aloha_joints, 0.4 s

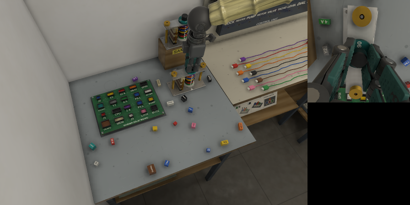R joints 122 48 42 102 -72 -65 -11, 747 -325 950, 0 0 -100, -79 61 0, 22. Torso joints 657. Base. Camera 396 245 1679, 39 -38 -84, -71 -70 -2
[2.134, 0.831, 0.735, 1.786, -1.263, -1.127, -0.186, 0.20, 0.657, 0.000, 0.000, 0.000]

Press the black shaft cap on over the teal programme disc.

[2.133, 0.828, 0.737, 1.780, -1.254, -1.135, -0.192, 0.30, 0.657, 0.000, 0.000, 0.000]
